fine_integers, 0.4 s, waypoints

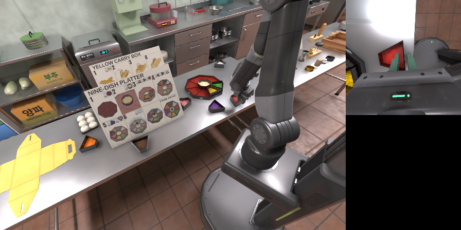R 257 -271 33, -9 -28 -96, -96 29 0, 20. Base. Camera 95 496 670, 47 -51 -72, -78 -63 -7
25659,-27099,3293,17237,-23256,2511,1993,0,0,0

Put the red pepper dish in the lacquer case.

25669,-27114,3322,17182,-23305,2590,0,43,81,-1
